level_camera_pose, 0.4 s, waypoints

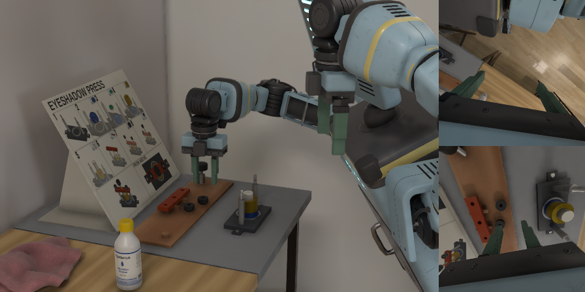R -41 595 1526, 1 100 -1, 95 -1 -31, 39. L 191 324 1027, 0 100 0, 4 0 -100, 110. Base. Camera 693, 0 31 95, 100 1 0
R490649632501600499595499469039 L548581507500600500504500400110 B500500500

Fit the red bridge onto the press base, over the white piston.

R469657640500600500593500464042
